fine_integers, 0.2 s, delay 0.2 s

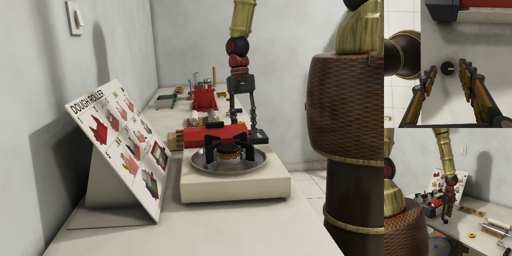R 387 186 57, -12 18 -98, 87 49 -1, 48. Base. Camera 58 1249 371, 43 -86 -27, -90 -43 -7
38663,18592,5668,-14845,-25448,-1440,4820,0,0,0

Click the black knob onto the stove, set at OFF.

38489,18558,3217,-15827,-24966,-1498,4819,10,3,-1
